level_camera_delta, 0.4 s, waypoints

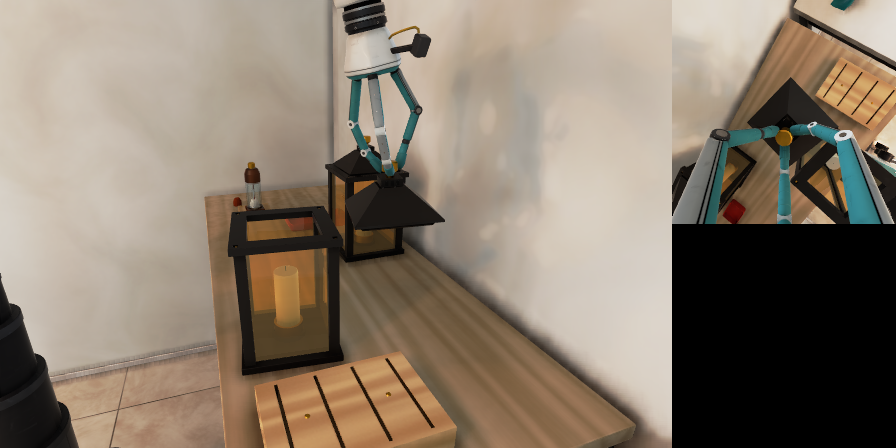R 87 140 636, 21 97 8, -91 23 -34, 19, tips 0 -14 198, 14 9 199, -14 9 199. Camera 1250, 0 35 94, 100 1 0

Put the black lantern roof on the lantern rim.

R378434497498491503531t500536484i455475474m545471472
